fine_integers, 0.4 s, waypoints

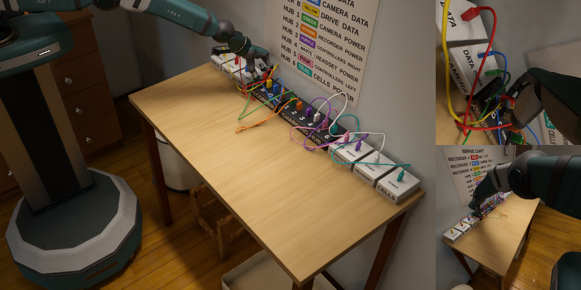R 409 718 60, 48 4 -88, -15 99 -3, 0, tips 18 35 106, 19 55 108, 6 44 66. Base. Camera 1348 -63 897, -62 38 -68, 56 83 -5
40949,71771,6000,-2104,26283,65,0,1772,3466,10600,1870,5491,10791,628,4410,6594,0,0,0

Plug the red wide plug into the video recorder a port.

40918,71578,9911,-2102,26281,63,12,1788,3659,10485,1970,5090,10591,625,4425,6604,3,0,0
